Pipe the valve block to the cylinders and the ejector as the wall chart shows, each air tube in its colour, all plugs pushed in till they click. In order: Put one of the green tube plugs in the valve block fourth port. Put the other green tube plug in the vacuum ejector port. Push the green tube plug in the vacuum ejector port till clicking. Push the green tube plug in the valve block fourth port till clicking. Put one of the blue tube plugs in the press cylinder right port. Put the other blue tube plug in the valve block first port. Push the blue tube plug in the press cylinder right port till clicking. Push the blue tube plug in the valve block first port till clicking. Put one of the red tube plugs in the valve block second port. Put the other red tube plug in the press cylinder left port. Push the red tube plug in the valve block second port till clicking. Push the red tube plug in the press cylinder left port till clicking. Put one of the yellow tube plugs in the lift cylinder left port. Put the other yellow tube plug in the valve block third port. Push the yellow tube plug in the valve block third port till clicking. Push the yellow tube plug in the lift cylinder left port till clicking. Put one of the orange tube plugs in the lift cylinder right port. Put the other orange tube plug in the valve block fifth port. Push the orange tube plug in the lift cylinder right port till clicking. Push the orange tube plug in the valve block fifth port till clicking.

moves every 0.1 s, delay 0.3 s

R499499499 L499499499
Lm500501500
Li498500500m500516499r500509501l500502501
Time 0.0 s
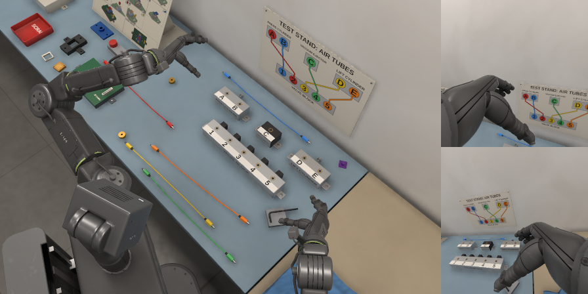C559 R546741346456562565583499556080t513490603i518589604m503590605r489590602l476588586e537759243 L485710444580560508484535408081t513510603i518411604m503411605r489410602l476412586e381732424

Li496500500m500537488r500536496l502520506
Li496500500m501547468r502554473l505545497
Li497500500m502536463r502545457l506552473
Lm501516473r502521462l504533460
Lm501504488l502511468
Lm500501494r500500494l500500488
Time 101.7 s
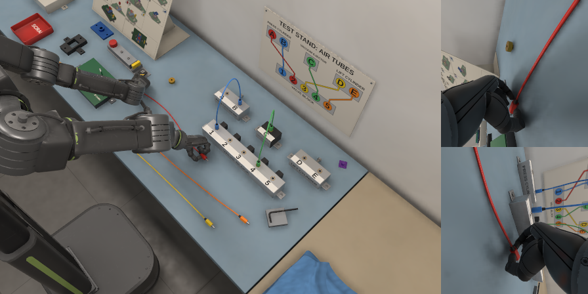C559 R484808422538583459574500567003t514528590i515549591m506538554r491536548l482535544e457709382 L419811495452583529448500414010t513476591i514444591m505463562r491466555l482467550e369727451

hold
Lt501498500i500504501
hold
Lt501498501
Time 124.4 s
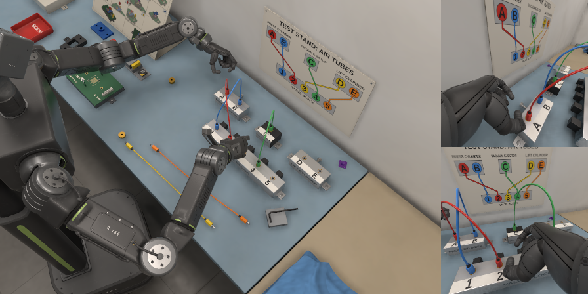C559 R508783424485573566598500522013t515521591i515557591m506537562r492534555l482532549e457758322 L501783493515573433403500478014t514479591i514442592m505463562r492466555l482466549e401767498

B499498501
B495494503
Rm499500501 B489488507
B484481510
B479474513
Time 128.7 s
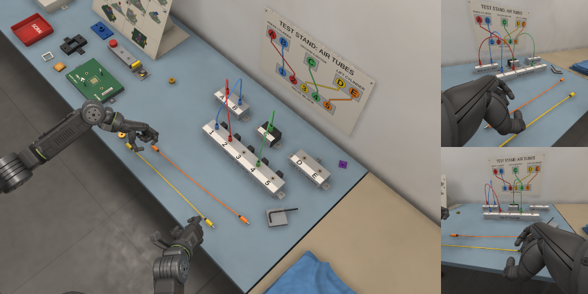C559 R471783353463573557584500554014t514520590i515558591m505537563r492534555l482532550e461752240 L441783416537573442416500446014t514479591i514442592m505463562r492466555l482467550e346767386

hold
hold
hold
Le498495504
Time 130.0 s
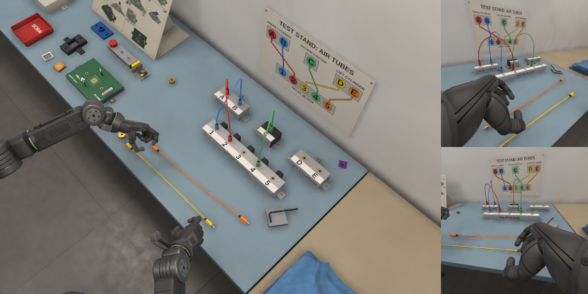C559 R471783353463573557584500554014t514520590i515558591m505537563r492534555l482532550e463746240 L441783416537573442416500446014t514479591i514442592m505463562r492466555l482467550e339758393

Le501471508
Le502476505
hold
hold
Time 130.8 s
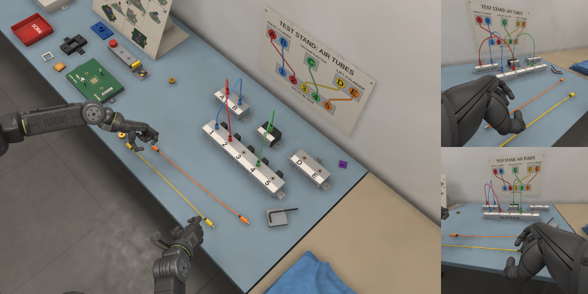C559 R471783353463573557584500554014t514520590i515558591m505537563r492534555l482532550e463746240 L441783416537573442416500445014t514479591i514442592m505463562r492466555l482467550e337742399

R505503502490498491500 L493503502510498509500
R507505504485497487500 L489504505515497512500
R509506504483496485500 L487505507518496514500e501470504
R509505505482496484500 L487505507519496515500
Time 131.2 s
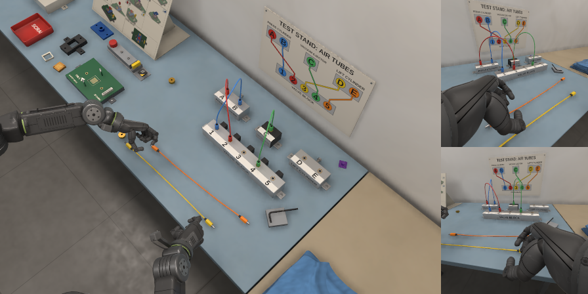C559 R472784353464575555584500555014t514520590i515558591m505537563r492534555l482532550e463746240 L441784417536575444416499445014t514479591i514442592m505463562r492466555l482467550e337741400

R509506505481496484500 L487506506519496516500
R509506505481496484500 L487506506519496516500
R509507505481496484500 L487506506519496516500
R509507505481496484500 L487506507519496516500
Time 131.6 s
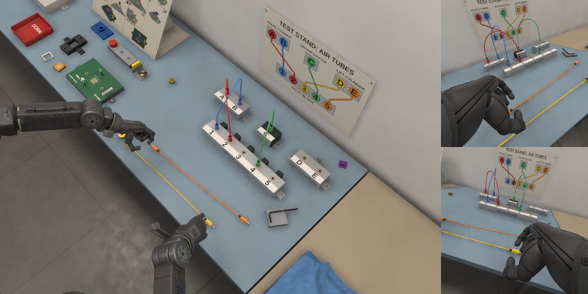C559 R475786355476589538581497559014t514520590i515558591m505537563r492534555l482532550e464743247 L437786419525589461419497441014t514479591i514442592m505463562r492466555l482467550e336733401

R509507505481496484500 L488507506519496516500
R509507505481496484500 L488507506520496517500
R509507505481496483500 L488507506520496517500
R509507505481496483500 L488507506520496516500e521489492
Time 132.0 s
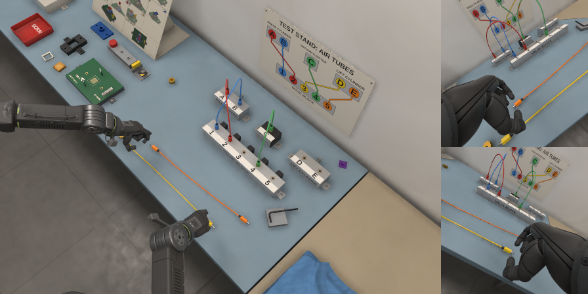C559 R479789356491598517577496563014t514520590i515558591m505537563r492534555l482532550e465740256 L432789422509598482423495437014t514479591i514442592m505463562r492466555l482467550e338725401

R508508505481496483500e493491533 L488508506519496516500
R509508505482496484500 L488508506519496516500
R509508505482496484500 L488508506519496516500e520504492
R509508505481496484500e487491535 L488508506520496516500e520508491
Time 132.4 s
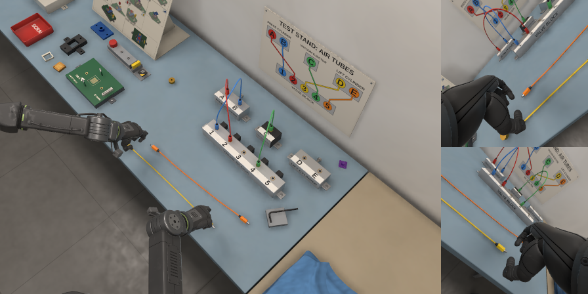C559 R483792357509600496573496568014t514520590i515558591m505537563r492534555l482532550e463738266 L428792425491600503426496433014t514479591i514442592m505463562r492466555l482467550e343720399

R508508505481496484500e485486539 L488509506519496516500
R508508505482497484500e483487539 L488509506518496515500
R507506504485497486500e485492532 L490508505516497514500
R505504502490498490500 L493505503512498510500
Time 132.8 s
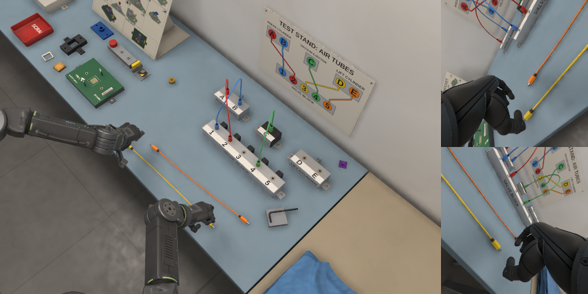C559 R486795358527593477570498572014t514520590i515558591m505537563r492534555l482532550e460735276 L423795428473593523430497429014t514479591i514442592m505463562r492466555l482467550e349720396

hold
hold
L498499499
hold
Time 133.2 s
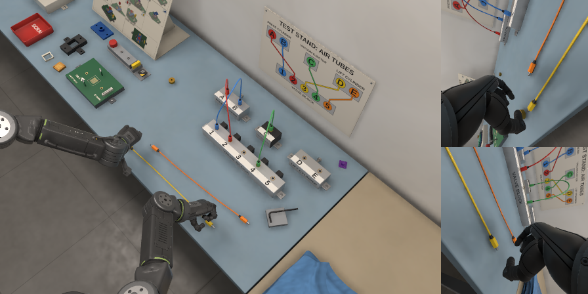C559 R489797359541584463567500574014t514520590i515558591m505537563r492534555l482532550e456732286 L420797430459584537433500426014t514479591i514442592m505463562r492466555l482467550e355722394

L499500499
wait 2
R500500498
L500500499
hold
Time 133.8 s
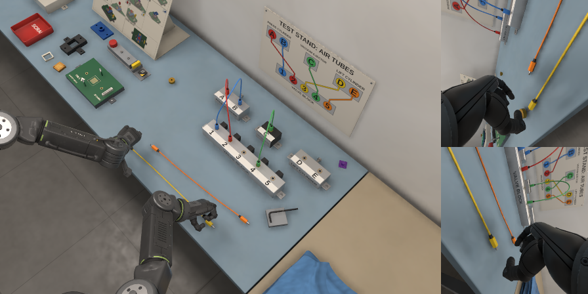C559 R489797359542583463567500574014t514520590i515558591m505537563r492534555l482532550e455732287 L420797430458583538433500426014t514479591i514442592m505463562r492466555l482467550e356722393

R499500499
L499499499
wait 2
R499510503500501500500 L498510502500501500500
R499520507500503500500 L496520505500502500500
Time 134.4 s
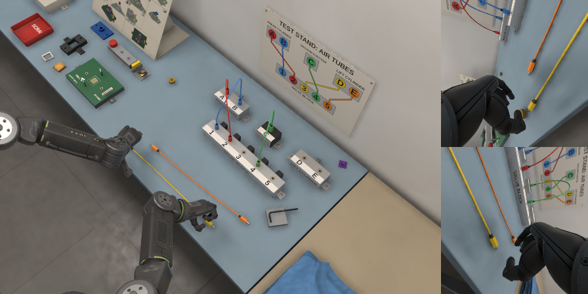C559 R489797359542583463567500574014t514520590i515558591m505537563r492534555l482532550e456732287 L420797430458583538433500426014t514479591i514442592m505463562r492466555l482467550e356722393

R498527510500504500500 L496527506500503500500
R498527510500504500500 L496527506500503499500
R498523507 L496522504e496521501
R498517503 L497517502500502500500e498519500
R499514501500501499500 L498513501e499517499
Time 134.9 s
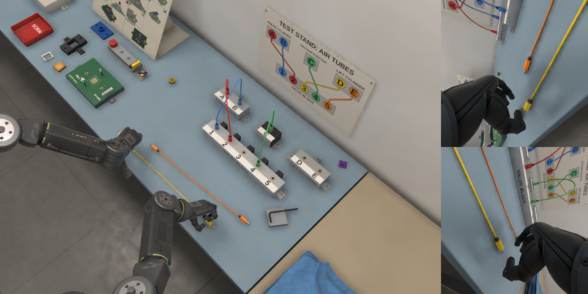C559 R489802361540583462569500572014t514520590i515558591m505537563r492534555l482532550e453735291 L419802432459583538432500427014t514479591i514442592m505463562r492466555l482467550e356726393

R499512500 L499512500e501516498
R499508499 L499509499
R499504499
Lt501500500
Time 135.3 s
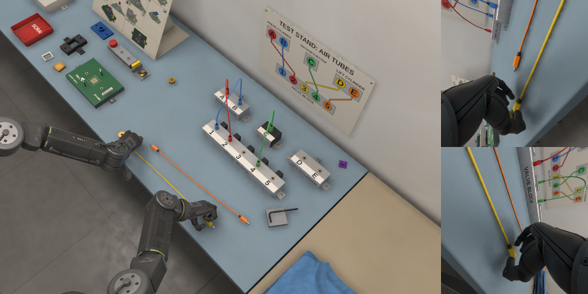C559 R489809363539583460571500571014t514520590i515558591m505537563r492534555l482532550e449740295 L419809433460583539430500429014t514479591i514442592m505463562r492466555l482467550e355731394

Rt501502501i500498501 Lt501497500i500503500
Rt501504501i500496501 Lt501495500i500505500
hold
Ri500495500
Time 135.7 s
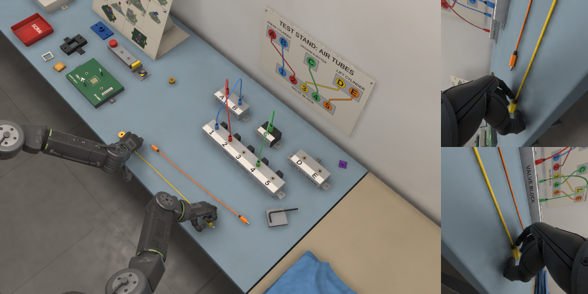C559 R489811363540583460571499570014t514521590i514559591m505537563r492534555l482532550e448741296 L419811433460583540430500429014t513479590i514442591m505463562r492466555l482467550e355734393

Rt501502500 Li500504501
Rt501502500i500495500 Li500504501
Lt501499501
Rt501502500 Lt501498500i501505500
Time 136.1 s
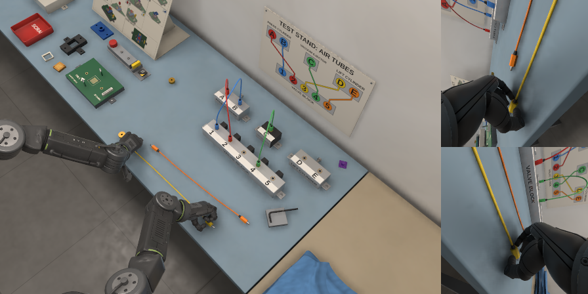C559 R489811363540583461571499570009t513524590i514556591m505536563r492534555l482532550e448741296 L419811433460583540430500429008t514474590i515445591m505463562r492466555l482467550e355734393

Ri500496501 Lt501497500
Rt501502501 Li501505500
Rt501502501i501496501 Lt501501500i500501500
Rt501502500i501495500 Lt501498499i500503499m500500499r500500499l500500499
Rt501502500i500499500 Lt501494497i501506497m500500497r500500497l500500498
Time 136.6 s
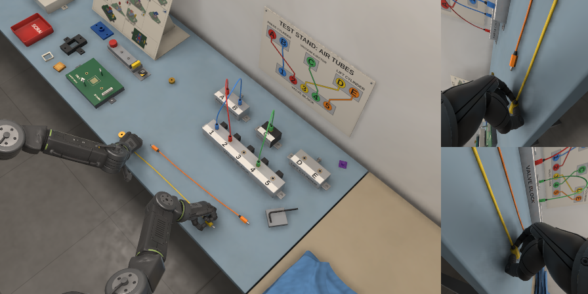C559 R489811363540583461571499570005t514527590i515553591m505536563r492534555l482532550e448741296 L419811433460583540430500429005t514473590i515449591m505463562r492466555l482467550e355734393

Rt501500499i500498499m500500499 Li501507497
Rt501503498i501495498m500500498r500500498l501501498 Lt501493497i501507498m500500497l501500498
Rt501506497i501492497m500500497 Lm500500497r500500498l501500498
Rr500500497 Lt502493498r500500498
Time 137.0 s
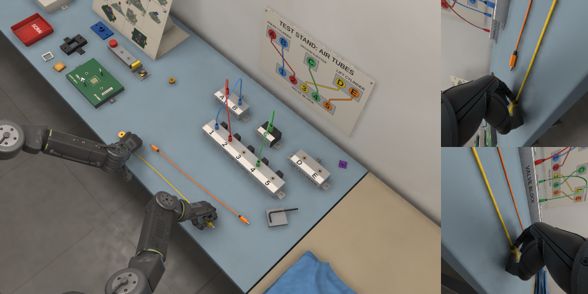C559 R489810363540583461571499570003t514528590i515552591m505536563r492534555l482532550e448741296 L419811433460583539430500429003t514472590i515450590m505463561r492466554l482467549e355734393

Rt501507498i501493498m500500497l500500498 Li501507498m500500497r500500498l500500498
Rr500500498 L499502499
Rm500500497r500500498l500500498 Lm500500498r500500498l500500498
Rt502507497r500500498l500501498 L499502499500500500500m500500498
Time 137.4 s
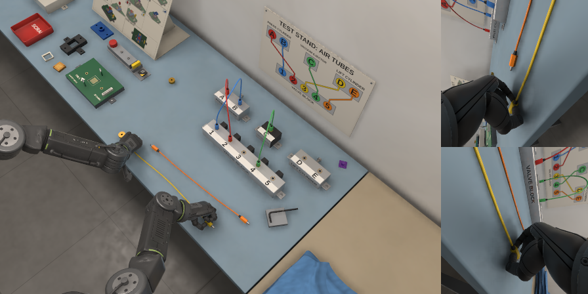C559 R489811363540583460571499570002t514528589i515550590m505536560r492534553l482533548e448741296 L419811433460583539430500429003t514472589i515450590m505463557r492467551l483467546e355734393

Ri501492498m500500497r500500498
hold
Rm501500498r500501498l500501498 Lm500499498r500499499l500499499
R499500499502500503500 L500499499497500498500
R500495498506500507500m500501498r500501498 L501493498493500493500
